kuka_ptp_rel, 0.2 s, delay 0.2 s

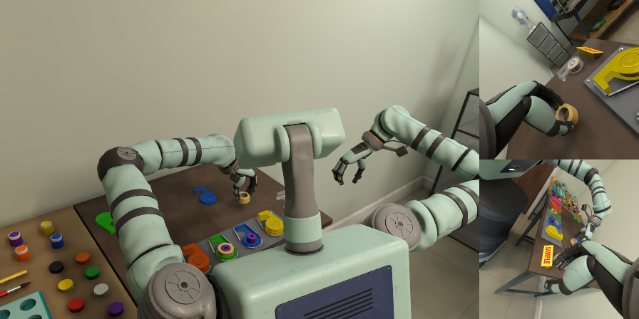R joints 141 123 -105 115 163 -96 -26, 422 -364 122, 0 0 -100, 26 97 0, 30, tips 12 18 105, 18 61 105, 3 60 106. L joints 128 38 -94 88 125 -47 9, 559 -105 47, 0 0 -100, -26 97 0, 32, tips 13 -15 104, 17 -60 105, 3 -61 106. Torso joints 76. Base. Camera -262 341 689, 78 -40 -49, -43 -90 6

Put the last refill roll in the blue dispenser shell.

R: PTP_REL {A1 -0.04, A2 -0.04, A3 -0.09, A4 0.00, A5 -0.06, A6 0.10, A7 -0.08}
R: GRIP(30.2)
L: PTP_REL {A1 3.75, A2 3.58, A3 -2.79, A4 9.15, A5 -3.66, A6 3.95, A7 5.82}
L: GRIP(18.1)
